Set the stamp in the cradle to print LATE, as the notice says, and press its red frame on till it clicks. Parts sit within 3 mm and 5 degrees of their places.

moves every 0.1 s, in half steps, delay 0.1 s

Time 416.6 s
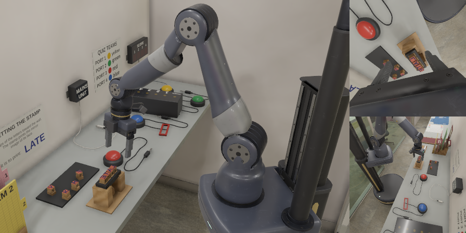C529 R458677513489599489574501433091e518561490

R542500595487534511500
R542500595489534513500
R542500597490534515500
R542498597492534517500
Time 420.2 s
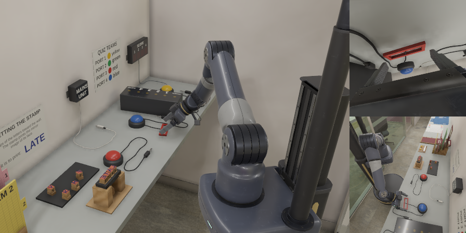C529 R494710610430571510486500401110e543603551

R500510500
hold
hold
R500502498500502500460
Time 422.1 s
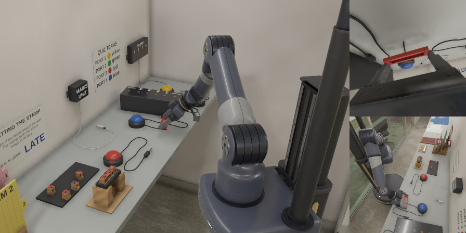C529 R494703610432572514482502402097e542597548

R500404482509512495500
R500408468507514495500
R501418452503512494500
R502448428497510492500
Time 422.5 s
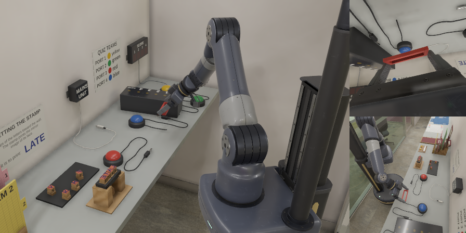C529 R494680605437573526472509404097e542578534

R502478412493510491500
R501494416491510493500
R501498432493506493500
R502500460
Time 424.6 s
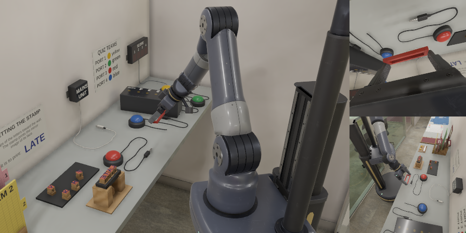C529 R486675572444579526465506407097e534565506

B546541499
B548543499
B549545498
B547543498
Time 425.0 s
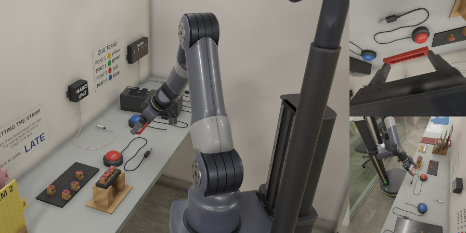C529 R470676550445579526464506407097e519565485

B545541499
B542537499
B537533499
B530528499
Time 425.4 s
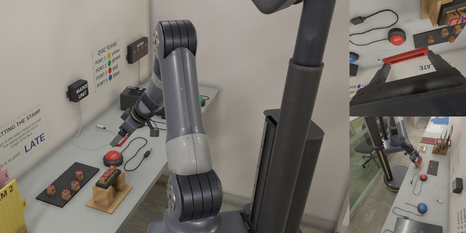C529 R455675529445579526464506407097e503565463

B523521500
B515514500
B507506500
hold
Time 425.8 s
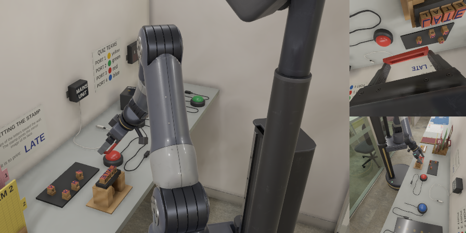C529 R448675519445579526464506407097e495565451

hold
hold
hold
R501500476498502498500
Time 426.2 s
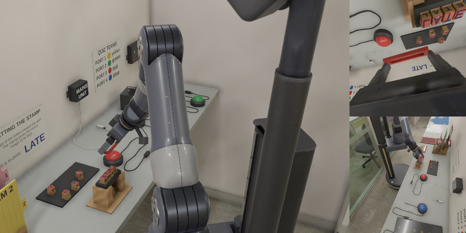C529 R448676519445579526464506407097e494565451

R499500454496502496500
R499498436496502496500
R500500428495502493500
R500506430493502493500
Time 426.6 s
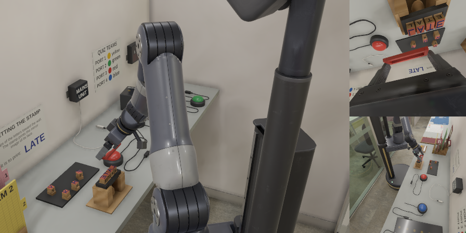C529 R448676511447581526463505407097e494562446

R499512439492500495500
R499520456494500495500
R499522470494500495500
R500520484494500497500
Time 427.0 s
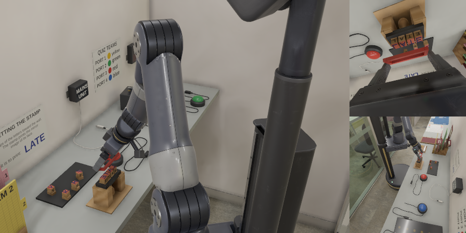C529 R448678498451584522462502408097e493559440

R501516494496500498500
R500510498
hold
hold
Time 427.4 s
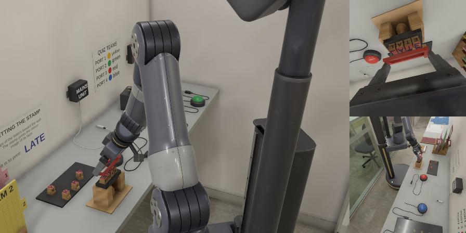C529 R448682496452586520462500408097e492560442

hold
R498508500
R498518500
R498514502496500504500
R500506504491500505500
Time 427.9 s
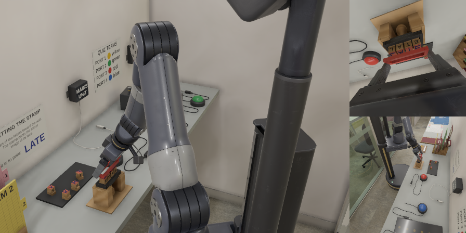C529 R448684496452586520462500408097e491561444

R502504504
R500506500498500500500
R498504496
R499502494
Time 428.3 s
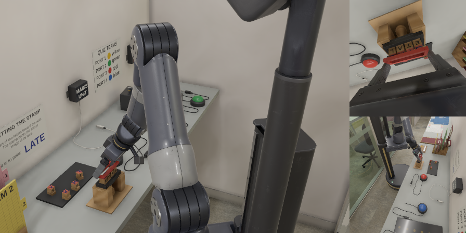C529 R447686497451586516462496408097e491563446

R499502494504500498500
R500502496508500497500
R504502496
R506500497
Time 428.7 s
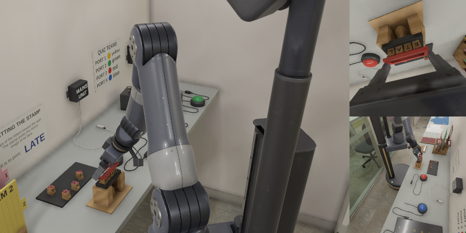C529 R447686496452586519462499408097e491562446

R504502498
R502506500502500504500
R500506500506500515500
R498504500511500525500
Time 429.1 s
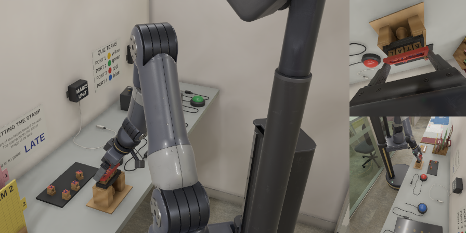C529 R448687496450584520462499408097e491563446

R500502500510500521500
hold
R500498500
hold
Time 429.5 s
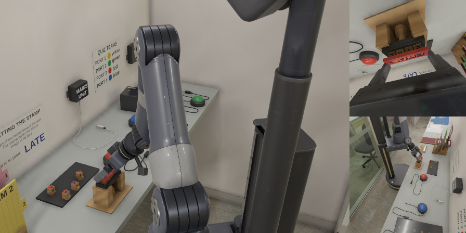C529 R448688496440577524462500407097e492565450

hold
R500504498503500508500
R500510498508500519500
R500514500506500515500
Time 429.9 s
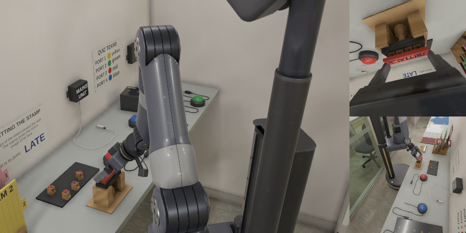C529 R448688496437574525462500407097e493565451

R500516500
R500516500
R500518498498500498500
R500522498
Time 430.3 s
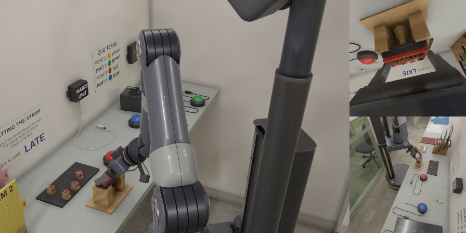C529 R448690496434570527462500407097e493569456

R500522498498500496500
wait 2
R500526498497500494500
R500530498
hold
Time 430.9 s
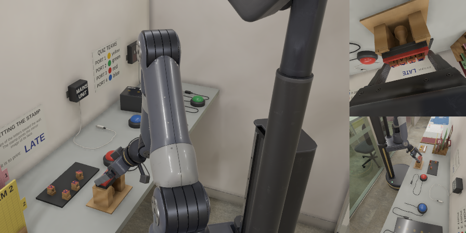C529 R448690496433569527462500407097e493569457

R500528498
R500520498497500494500
R500510498496500496500
R500502500498500498500
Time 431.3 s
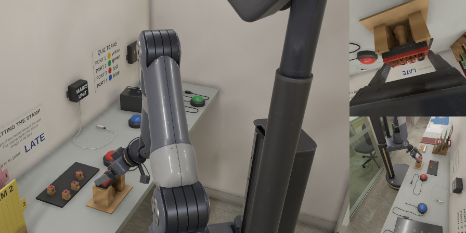C529 R448690496433569527462500407097e493569457

R500496500
R500494500
hold
hold
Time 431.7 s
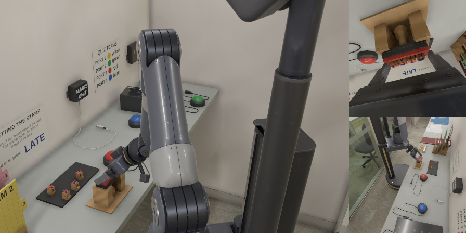C529 R448690496434570527462500407097e493568456

hold
R500502498
R500506498500500500513
R500506498
hold
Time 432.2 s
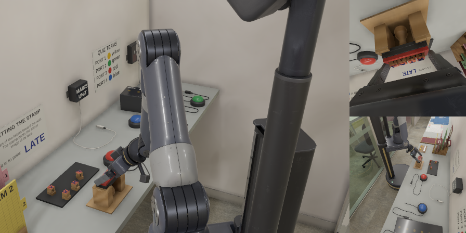C529 R448691496434570527462500407105e493569456

hold
R500498498
R506482497
R517462492
R528442487
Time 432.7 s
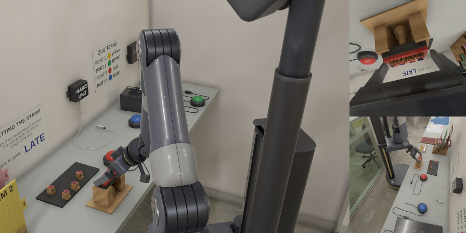C529 R449689496434570527462500407110e494568455

R536430484
R540424482
R540428482
R534442488
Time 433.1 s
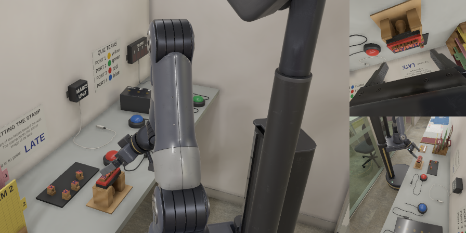C529 R456675492434570527462500407110e501558440

R523462490
R511480495
hold
hold
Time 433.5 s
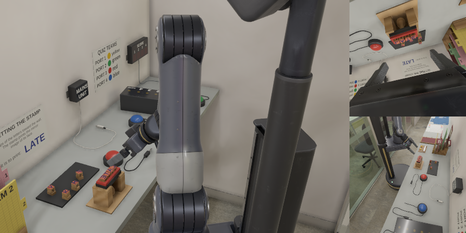C529 R462666490434570527462500407110e505554429

hold
hold
hold
hold
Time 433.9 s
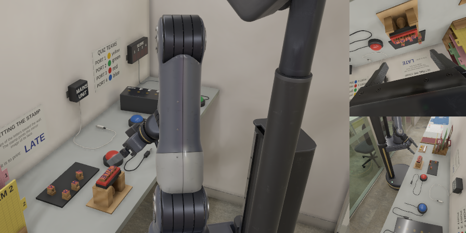C529 R462666490434570527462500407110e505554429

hold
hold
hold
hold
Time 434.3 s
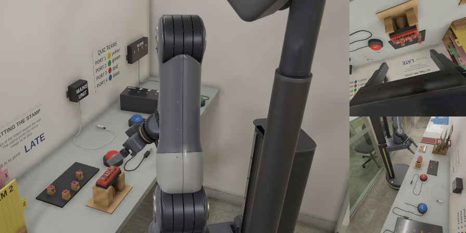C529 R462666490434570527462500407110e505554429

done
